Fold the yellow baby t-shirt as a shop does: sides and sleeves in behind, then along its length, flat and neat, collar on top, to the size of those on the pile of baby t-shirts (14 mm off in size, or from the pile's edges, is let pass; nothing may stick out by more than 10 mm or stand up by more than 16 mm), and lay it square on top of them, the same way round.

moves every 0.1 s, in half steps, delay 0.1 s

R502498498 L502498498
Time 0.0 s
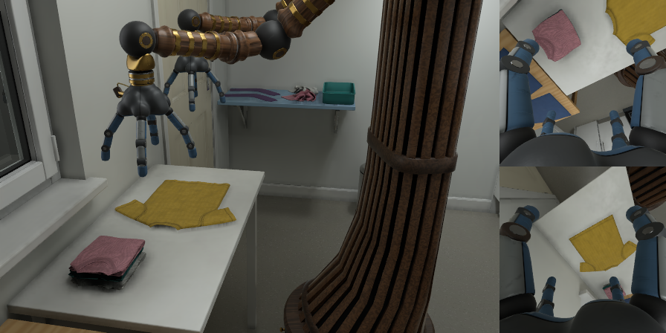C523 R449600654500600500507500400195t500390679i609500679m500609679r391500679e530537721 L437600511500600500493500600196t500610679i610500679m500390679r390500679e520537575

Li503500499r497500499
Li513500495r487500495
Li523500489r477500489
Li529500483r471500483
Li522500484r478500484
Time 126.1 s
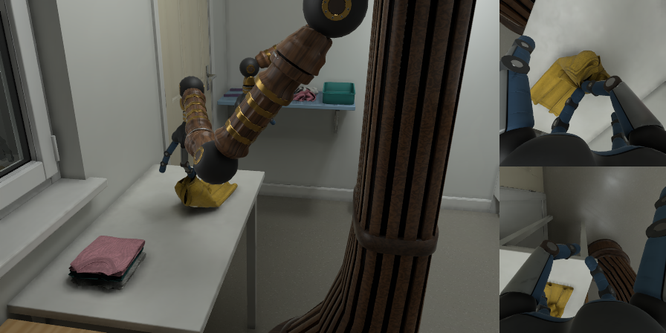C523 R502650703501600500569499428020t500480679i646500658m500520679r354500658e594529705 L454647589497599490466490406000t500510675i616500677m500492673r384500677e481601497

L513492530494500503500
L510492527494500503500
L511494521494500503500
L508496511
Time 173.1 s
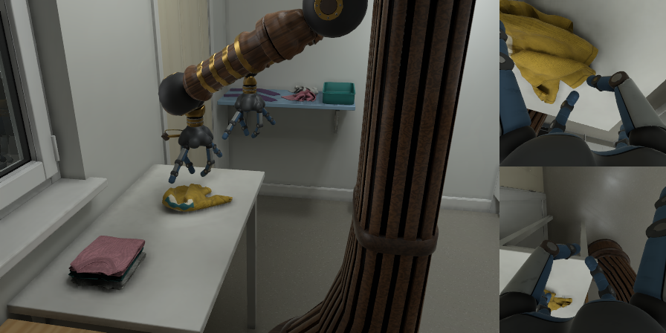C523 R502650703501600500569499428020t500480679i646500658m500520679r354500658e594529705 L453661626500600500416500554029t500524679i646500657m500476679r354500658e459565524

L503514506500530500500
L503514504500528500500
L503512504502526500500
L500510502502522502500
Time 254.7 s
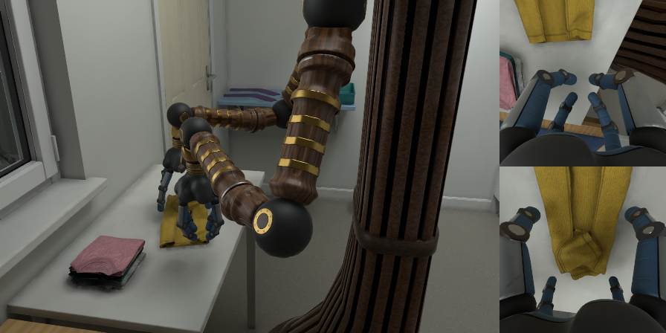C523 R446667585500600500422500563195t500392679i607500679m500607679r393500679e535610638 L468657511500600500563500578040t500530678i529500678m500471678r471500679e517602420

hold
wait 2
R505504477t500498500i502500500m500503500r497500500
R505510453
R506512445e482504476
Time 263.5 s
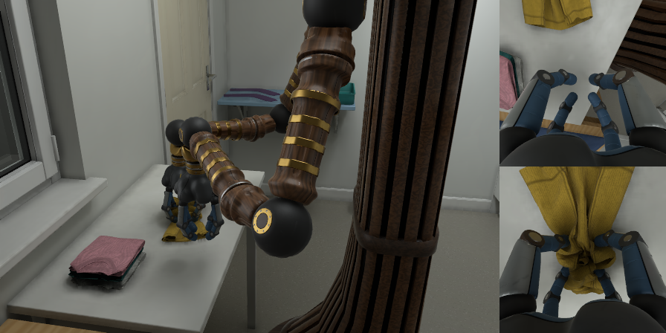C523 R447677572501600500423500564068t500456679i544500678m500543678r457500679e533612630 L468657511500600500563500578040t500530678i529500678m500471678r471500679e517602420

hold
hold
R502508502500498502500t500495501i505500501m500505501r495500501
R502512502t500476504i525500504m500524504r475500504
Rt500458502i547500502m500547502r453500502
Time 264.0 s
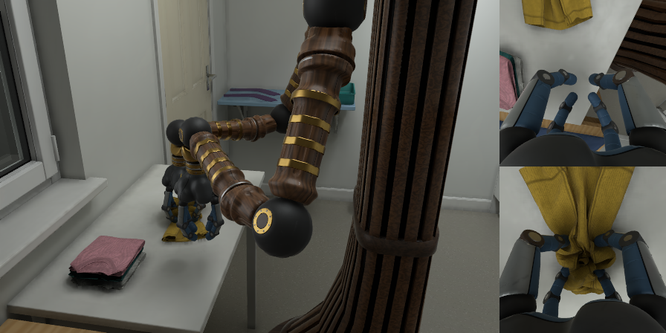C523 R447677572500600500422500563071t500454679i545500678m500545678r455500679e534612630 L468657511500600500563500578040t500530678i529500678m500471678r471500679e517602421

Rt500455500i551501500m500550500r450500499
Rt500461495i544501496m500544496r457500495
Rt500473494i531501494m500530494r471500494
Rt500481494i521500494m500520494r482500494
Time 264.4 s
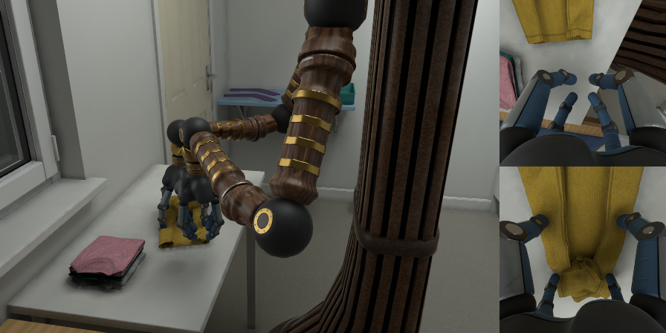C523 R447677572499600499422500563175t500403679i597500679m500598679r401500679e534612631 L468657511500600500563500578040t500530678i529500678m500471678r471500679e517602421

Rt500489496r501500500
Ri498500500m500507497r509500502
Rt500499500i489500503m500501500r510500503
Rt500507503i490500504m500491504r506500502
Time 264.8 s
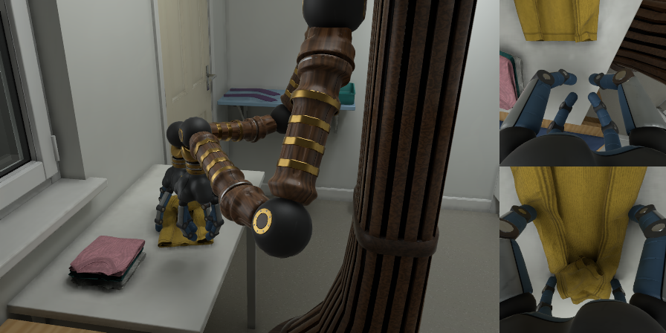C523 R447678572500600500422500563195t500388674i609500675m500612674r396500677e534612630 L468657511500600500563500578040t500530678i529500678m500471678r471500679e517602421

Rt500519506i484500505m500480507r514500504
Rt500528506i473500506m500467507r527500505
Rt500535504i459500504m500456504r542500503
Rt500530502i460500501m500459501r541500500
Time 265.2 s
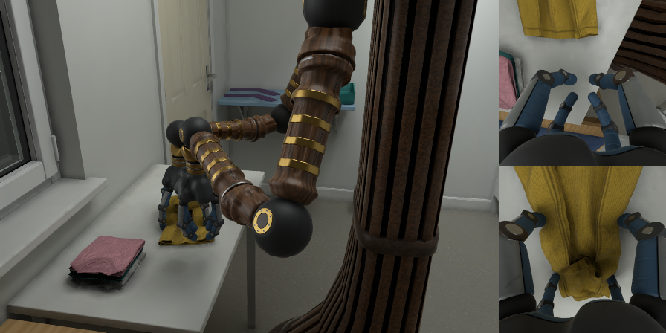C523 R447677572500600500422500563160t500409680i589500681m500589681r412500681e534612630 L468657511500600500563500578040t500530678i529500678m500471678r471500679e517602420

Rt500516500i475500499m500476499r525500499
Rt500511497i486500496m500490496r512500496
Rt500512497i493500496m500495496r505500496
Rt500509498i499500497m500498497r501500497
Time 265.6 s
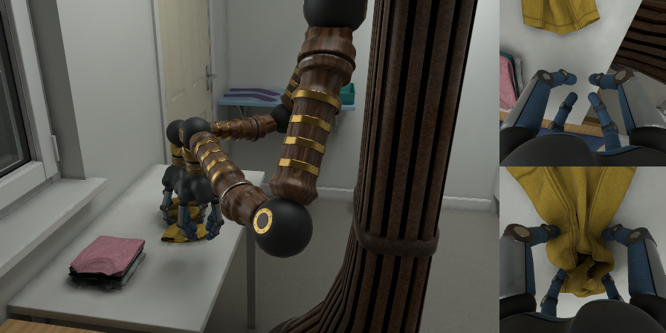C523 R447677572500600499422500563107t500433679i559500680m500560679r443500679e534612630 L468657511500600500563500578040t500530678i529500678m500471678r471500679e517602421

Rt500511499i495500498m500495499r504500499
Rt500508500i498500500m500497500r502500500
Ri500500501m500498500r501500500
Ri501500501m500499501r500500501
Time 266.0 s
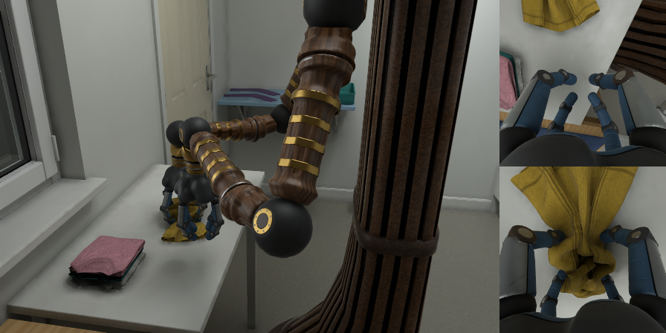C523 R448678572500600499422501563093t500444678i556500678m500557678r445500678e534612630 L468657511500600500563500578040t500530678i529500678m500471678r471500679e517602421

Rm500500501r499500501
Ri501500500
Rt500501501
R503504504m500501501r499500501
R503500504i501500501
R503498504502502502500i501500500
Rt500501500
hold
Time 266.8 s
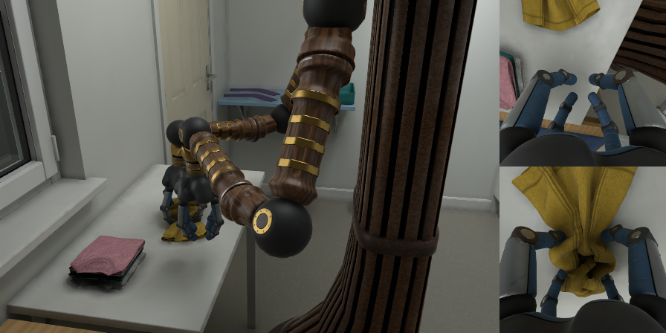C523 R448677572500600500423500564093t500444679i558500679m500558679r444500679e534612630 L468657511500600500563500578040t500530678i529500678m500471678r471500679e517602421

hold
hold
R502496500500498500500
R502492500
R502486502
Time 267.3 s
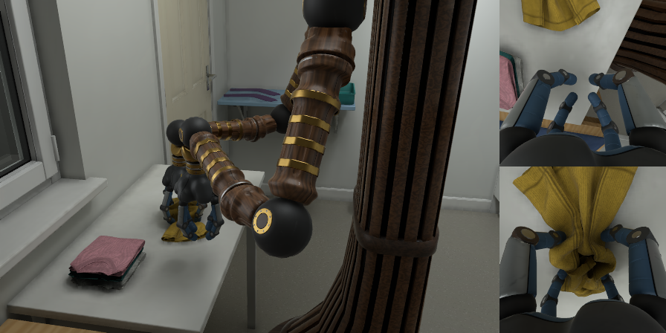C523 R448677572500600500422500563093t500445679i558500678m500558679r444500679e534612630 L468657511500600500563500578040t500530678i529500678m500471678r471500679e517602420

R502482502e491494507
R502478502
R502476500
R502476500
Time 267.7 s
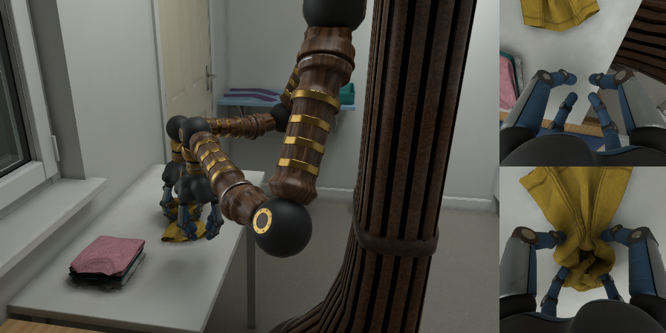C523 R448673573500600500422500563093t500445679i558500678m500558679r444500679e533612632 L468657511500600500563500578040t500530678i529500678m500471678r471500679e517602420

R502476502
R502476502500502500500
R502474502
R502474502
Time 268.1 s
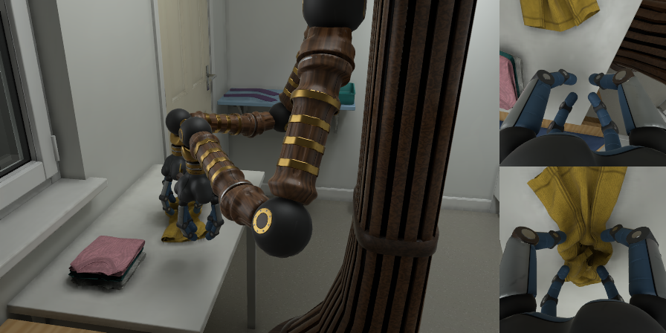C523 R448667573500600500423500563093t500445679i558500678m500558679r444500679e533611632 L468657511500600500563500578040t500530678i529500678m500471678r471500679e517602420

R501472508t500496501m500501500r497500500
R500470516t500491501i506500501m500506500r492500500e488490514
R500468524t500486500i512500501m500512500r487500500
R499468533t500484499i516500500m500516500r484500500
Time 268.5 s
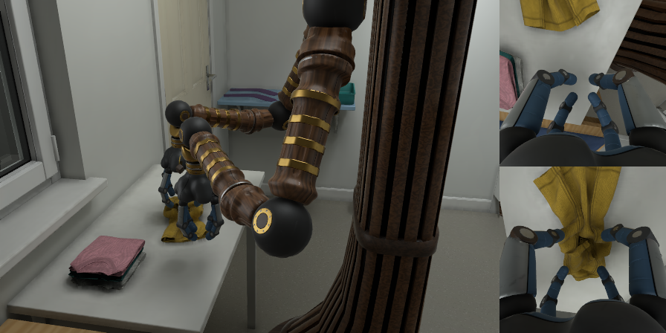C523 R447661575500600500423500564102t500439679i561500679m500561679r439500679e531610633 L468657511500600500563500578040t500530678i529500678m500471678r471500679e517602420

R498472537t500483500i518500500m500518500r482500500
R498476543t500483500i518500500m500518500r482500500
R499480545t500483500i518500500m500518500r482500500
R499486545t500483499i518500499m500518499r482500499
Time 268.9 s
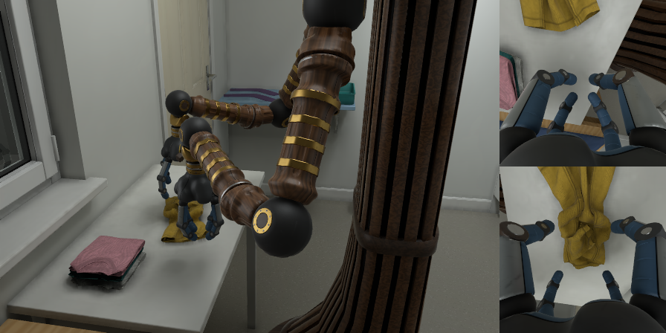C523 R447655583500600500423500563147t500417679i583500680m500583679r417500679e532609637 L468657511500600500563500578040t500530678i529500678m500471678r471500679e517602420

R497490547502500500500t500487499e502490526
R498494551t500493500e502488528
R498496553r497500500e506490527
R496496555i501500500
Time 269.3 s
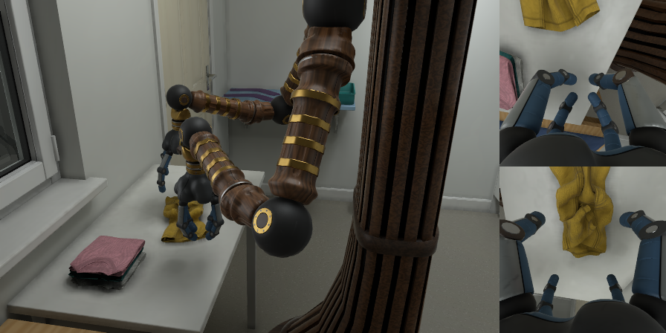C523 R446654594500600501423499563176t500401679i597500679m500597679r403500679e534607642 L468657511500600500563500578040t500530678i529500678m500471678r471500679e517602420

R497494557t500501500
R497496559
R497498559
R497498559
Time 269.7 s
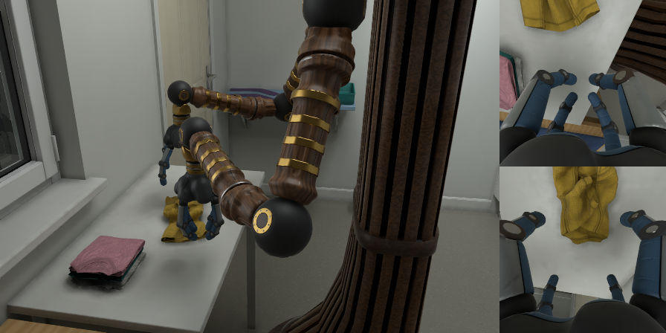C523 R444653606500600501423499563176t500402679i598500679m500598679r401500679e537606648 L468657511500600500563500578040t500530678i529500678m500471678r471500679e517602420

R499496557e506486527
R498496555e506486527
R498498551e505488521
R499498545e505490517
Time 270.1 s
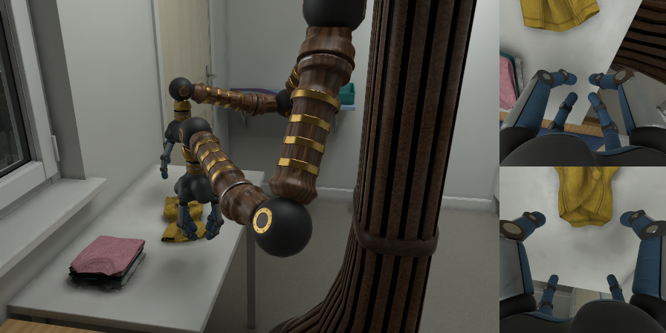C523 R443653619500600501423500563176t500402679i598500679m500598679r401500679e539604653 L468657511500600500563500578040t500530678i529500678m500471678r471500679e517602420

R499498533e502492514
R500498514
hold
R502498500
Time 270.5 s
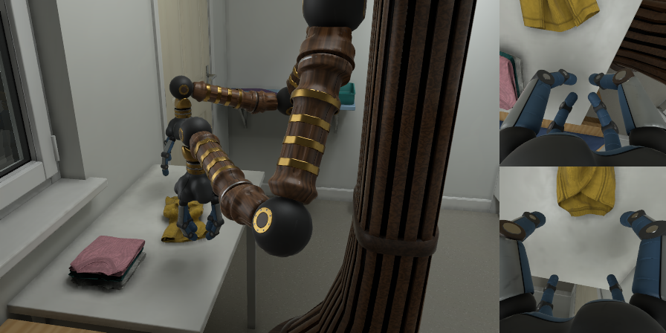C523 R443653624500600501423500563176t500402679i598500679m500598679r401500679e540602656 L468657511500600500563500578040t500530678i529500678m500471678r471500679e517602420

hold
R502500498t500506500i494500500m500493500r506500500 L502500502t500506500i507500500m500493500r494500500
Rt500511500i488500500m500488500r512500500 L501500504t500512500i512500500m500488500r488500500
R501500496t500511500i487500500m500487500r512500500 L497500505500498500500t500516500i516500500m500483500r484500500
R501500494t500507500i487500500m500487500r512500500 L495498505t500517500i518500500m500482500r482500500
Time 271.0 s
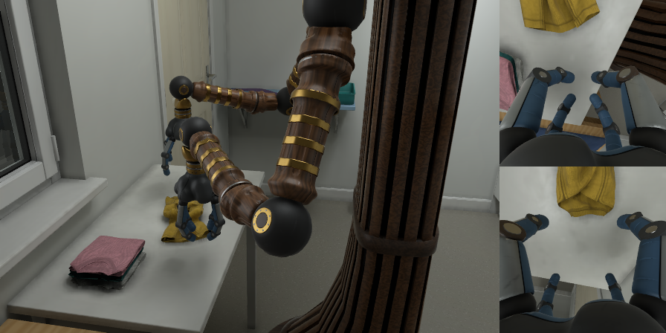C523 R443653624500600501423499563159t500410679i590500679m500589678r410500679e540602656 L468657512500600500563500578057t500539679i537500678m500463678r463500679e517602421

R501502494t500504500i494500500m500494500r511500500 L497498505500498500500t500517500i518500500m500482500r482500500
R503502493t500504500i494500500m500494500r505500500 L497500505t500517500i518500500m500482500r481500500
R503502493t500506500i496500500r504500500 L495500507498498500500t500517500i518500500m500482500r481500500
R501500494502500500500t500499500i494500500m500494500r506500500 L495500507t500517500i518500500m500482500r482500500
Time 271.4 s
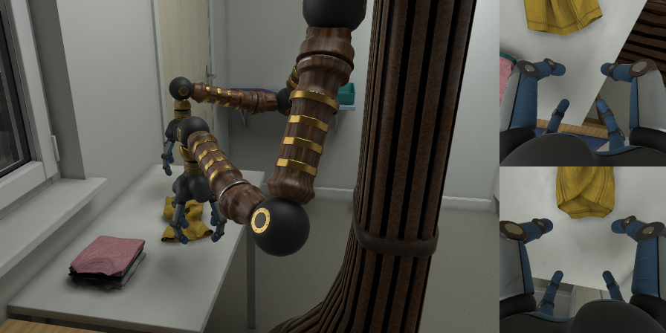C523 R443653623500600501423499563142t500417679i580500679m500579678r420500679e540603655 L466657513501600500562500579101t500561679i559500678m500440679r440500679e516603423

R501502494t500509500i480500499m500481499r520500499 L495500509500498500500t500517500i519500500m500482500r482500500
R501502494502502502500t500503500i500500501m500500501r500500501 L495500509500496500500t500516500i518500500m500482500r482500500
R503502493t500503500r494500501 L495500507
R503502493i509500500m500509500r491500500 L495500507498498500500
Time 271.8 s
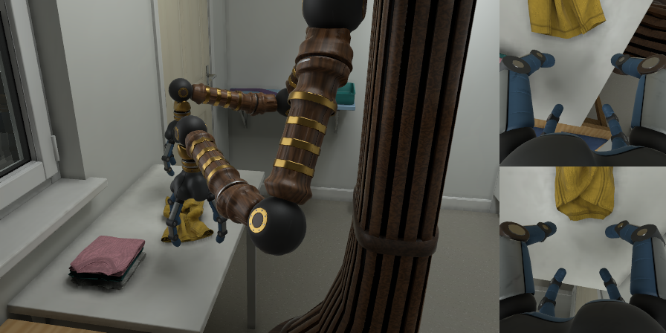C523 R443654622500600502423498564128t500423679i571500679m500571679r429500679e540603654 L465657515501600499560500580145t500583679i582500679m500418679r418500679e515604426

R501504494 L495502507
R501506492 L493502509498498500500e481498507
R501504492r499500500 L493500509e472492502
R503504491502500500500 L495500509500498500500e474490500
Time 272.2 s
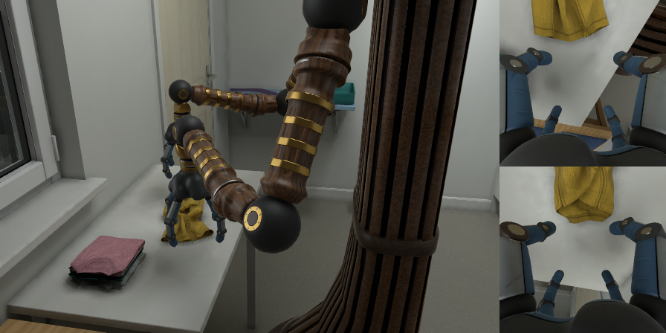C523 R443655620500600502423498564135t500422679i577500679m500577679r423500679e540604653 L463658517501600498559501581151t500585679i585500679m500415679r414500679e513605428

R503504493 L495502509500496500500e478494503
R503504493 L495502509
R501506494500502500500 L495502509500498502500
R501506492 L495502509498498502500
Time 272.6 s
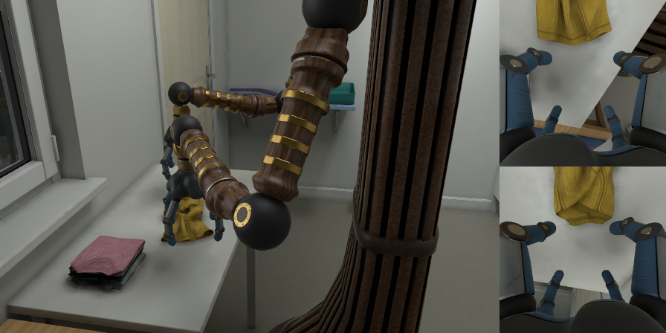C523 R443657619500600503423498564135t500423679i577500679m500577679r423500679e539604652 L462659519501600497557501582151t500585679i585500679m500414679r414500679e508604429

R501506492502502502500 L495502509498498500500
R501506494 L495504509
R503506493 L495504509500496500500
R503506491 L495502509
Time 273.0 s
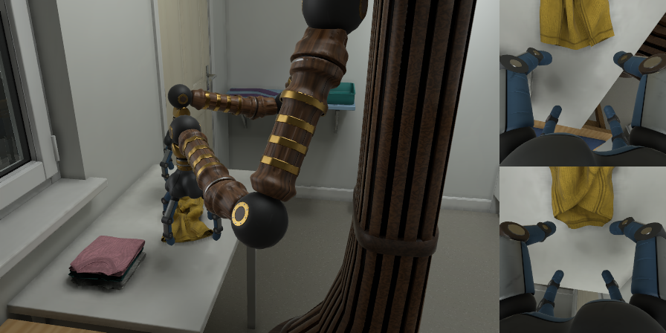C523 R442658617499600504424497565135t500423679i577500679m500577679r423500679e539605651 L460659521501600496556502583151t500585679i585500679m500414679r414500679e507605432

R501506494 L497502509498498500500
R501506494502500500500 L497504509498498500500
R501506494 L497504509
R501506494 L497504509500498500500
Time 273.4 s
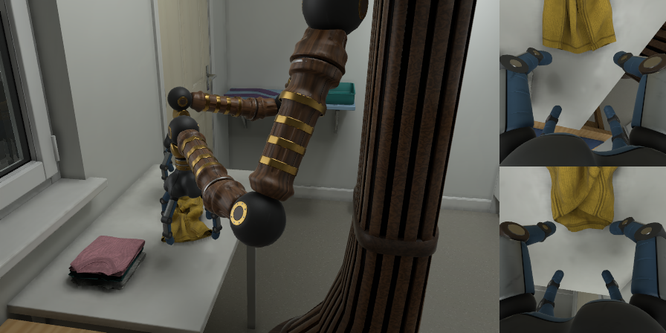C523 R442660616500600505424497565135t500423679i577500679m500577679r423500679e539605650 L459660523502600495554503584151t500585679i585500679m500414679r414500679e507606435

R501506494500502502500 L497504509
R501506494 L497504509500498500500
R503506493 L499504508
R503508493502500500500 L499504508498498502500
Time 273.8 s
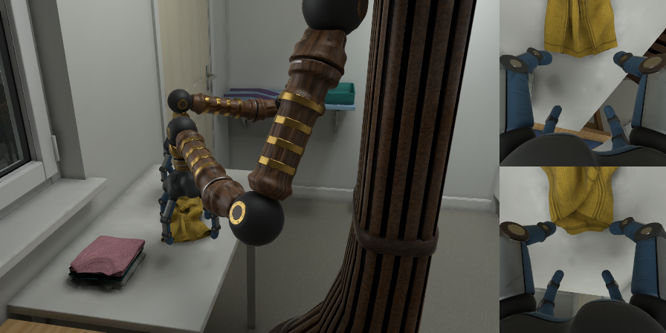C523 R442662615499600505425496566135t500423679i577500679m500577679r423500679e539606649 L458661525502600495553503585151t500585679i585500679m500414679r414500679e506607437

R501508496 L497504507
R501506496 L497506507500498500500
R501506496 L499506506500498500500
R501508496500502500500e494498501 L501506506500498500500
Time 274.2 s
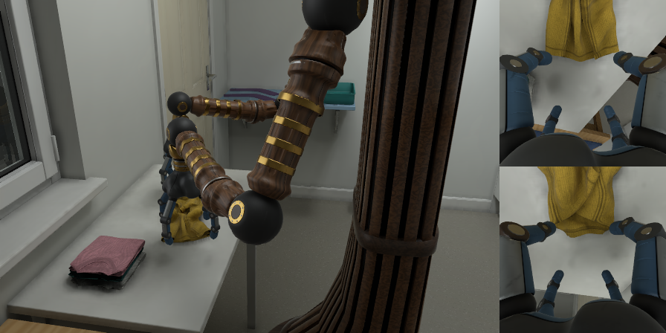C523 R442664614499600506425495566135t500423679i577500679m500577679r423500679e539606648 L457663527502600495552504586151t500585679i585500679m500414679r414500679e505607440

R501508496 L501506506
R501506496 L499506504500498500500
R501506496 L499506504
R501506496502500502500 L501506506
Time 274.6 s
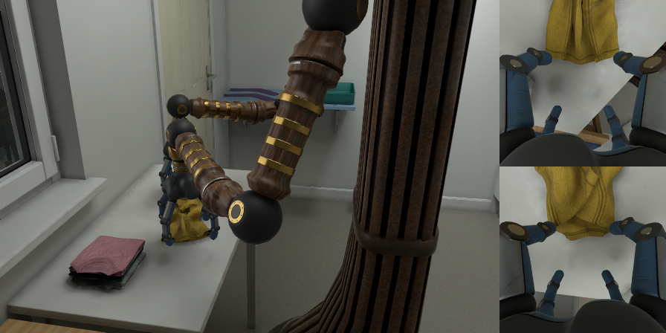C523 R442666613499600506426496567135t500423679i577500679m500577679r423500679e539606648 L457664528502600494550504586151t500585679i585500679m500414679r414500679e505608441

R501506496 L501506506
R503504495 L501506504498498500500
R504504497 L500504502
R502504498 L500504502
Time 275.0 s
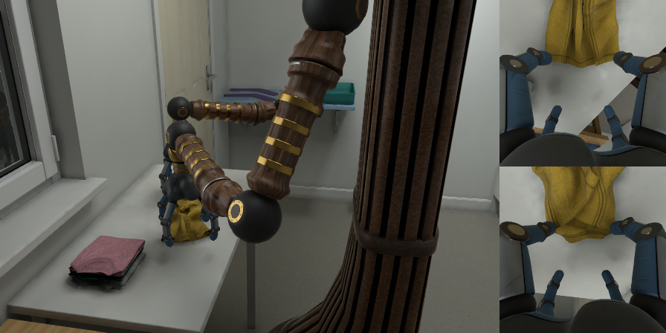C523 R442667612499600507426494567135t500423679i577500679m500577679r423500679e539607647 L457666529502600493550505587151t500585679i585500679m500414679r414500679e505609443

L500502502
R502500500
R502500500
hold
hold
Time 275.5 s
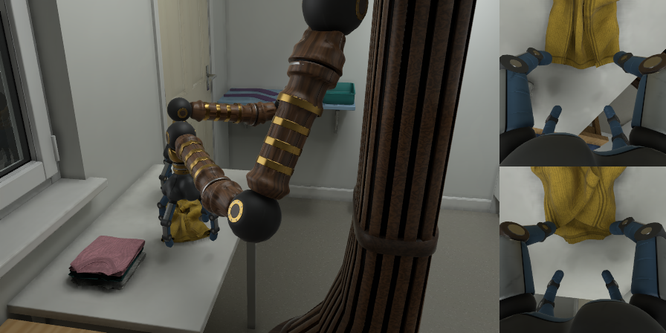C523 R442668612499600507426495567135t500423679i577500679m500577679r423500679e539607647 L456667529502600493550505587151t500585679i585500679m500414679r414500679e505609444

hold
hold
L502500498
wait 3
R502502500 L502502498
R502508500500502500500 L502508498
R504512499 L502512500
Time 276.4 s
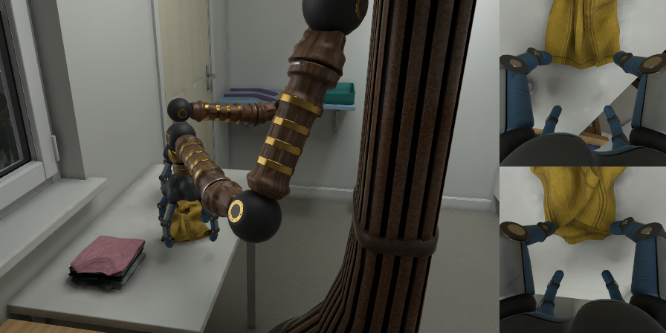C523 R442668612499600507426495567135t500423679i577500679m500577679r423500679e539607647 L456667529502600493550505587151t500585679i585500679m500414679r414500679e505609443

R504512499 L502514500
R504512499 L502514500
R504514499500500498500 L502516500
R504516499 L502516500
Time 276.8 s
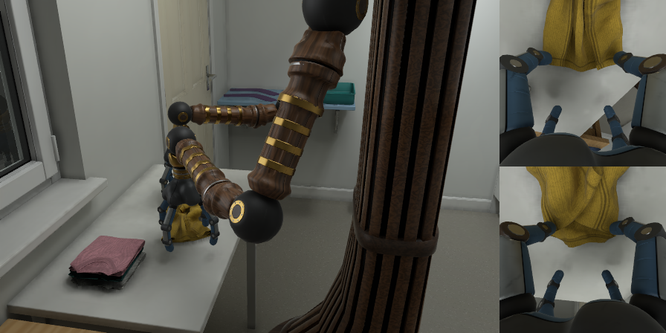C523 R442672612499600507426495567135t500423679i577500679m500577679r423500679e540608646 L456671529502600493550505587151t500585679i585500679m500414679r414500679e506609443

R504516499 L502516498
R504514499 L504516499
R502512500 L504514499500500502500e498498498
R502512500 L502512500e496498499
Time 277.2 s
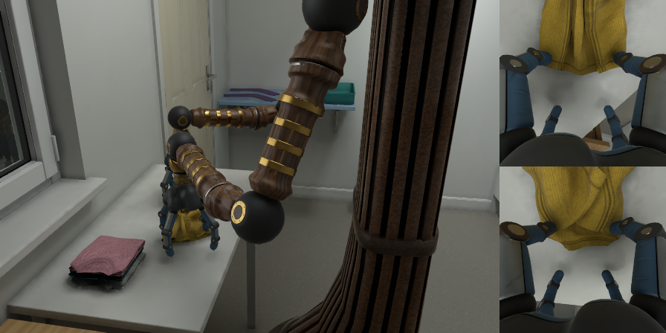C523 R443675612500600507426496567135t500423679i577500679m500577679r423500679e540608645 L456674529502600493550505587151t500585679i585500679m500414679r414500679e507609444

R504510499 L502510500e498500500
hold
R502506500502500498500
R502506500i500499501 L500502498t500501500
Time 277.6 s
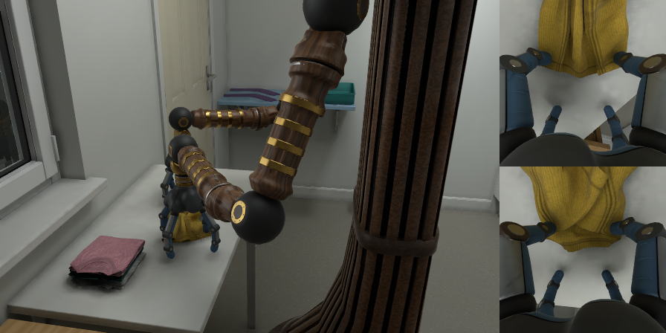C523 R443676612500600506426496567134t500423679i577501678m500577679r423500679e541609645 L457676529501600494550505587151t500585679i586500678m500414679r414500679e507609443

Rt500499500
hold
Li501500501
hold
Ri501499501
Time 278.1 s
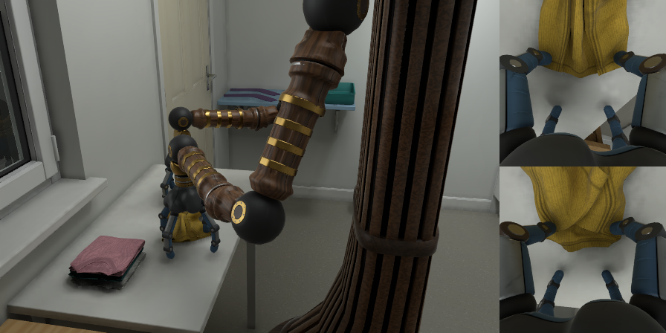C523 R443676612500600505426496568135t500423679i577500678m500577679r423500679e541609645 L456676529501600494550505587152t500586679i585500679m500414679r414500679e507609443

Li502501500
L499502496
Rt500499500i501499501 L499502494498502498500
L499502492
L498502490500502498500
L497502490500504498500
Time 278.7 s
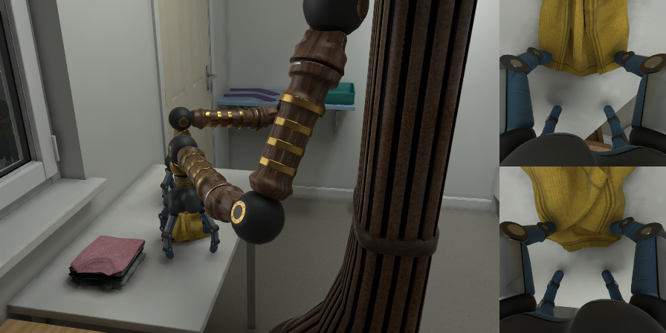C523 R443676612500600505426496568135t500422679i578500679m500577679r423500679e541609645 L456676529501600494551505586153t500587679i586501679m500414679r414500679e506609442

L496502488498504498500i501499500
Ri501499501 L498502488498504498500i501498500
L498500488498504498500t500499501i500498501
L496500488498506498500i499498501
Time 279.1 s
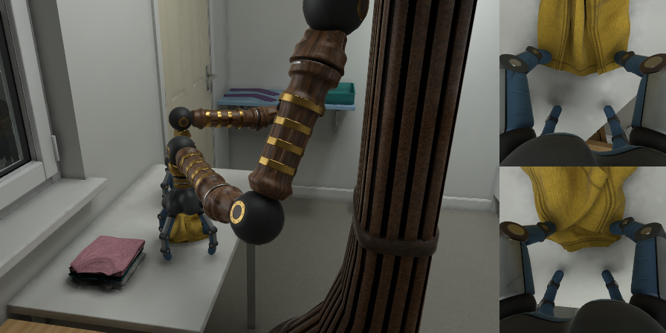C523 R443676612499600505426496568135t500422679i577500679m500577679r423500679e541609645 L455676527501600494553504585153t500587679i588501679m500414679r414500679e506608440

L496502486498506498500i498498501
L496502486498504498500t500499500i498498500
L498502486498504498500
L498502488498506498500i497498500
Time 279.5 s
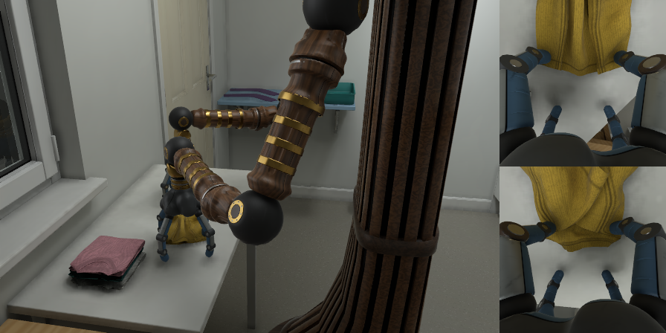C523 R443676612499600505426496568135t500422679i577500679m500577679r423500679e541609645 L454676524501600494557504582152t500586679i588500679m500414679r414500679e505607438

L498502488t500499500
L498502486498504498500
L496502486498506498500
L496502486498506498500i497500501
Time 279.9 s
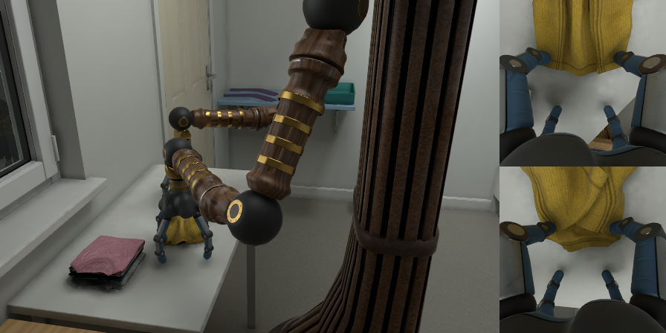C523 R443676612499600505426496568135t500422679i577500679m500577679r423500679e541609645 L454676522501600494560504580152t500586679i587499679m500414679r414500679e505606436

L498502486498504498500
L498502488498504498500t500499499
L498502490498504498500
L498502490
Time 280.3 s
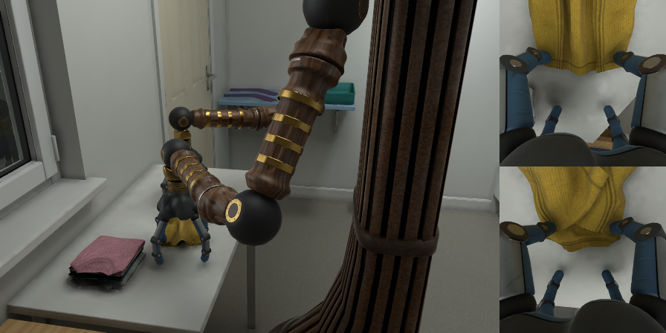C523 R443676612499600505426496568135t500422679i577500679m500577679r423500679e541609645 L453676520501600494563504577151t500585679i587500679m500414679r414500679e504604434

L498502490498502498500i497499500
L498502490498504498500t500501500i496499500
L499502492
Lt500501501
